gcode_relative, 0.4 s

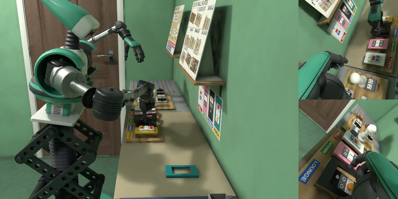R 390 7 72, 8 11 -99, -1 99 11, 45, tips 15 6 124, 15 86 125, 6 45 64, -10 42 58, -21 41 52. L 320 369 302, 2 0 -100, -71 70 -1, 96, tips 15 12 123, 21 -106 124, 4 -106 125, -13 -107 122, -28 -104 102. Base. Camera 369 -1270 546, 3 96 -29, 100 -3 0

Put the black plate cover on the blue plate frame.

T1 G91 G1 X-0.1 Y0.3 Z-8.6 A0.0 B0.0 C0.0 S29.6
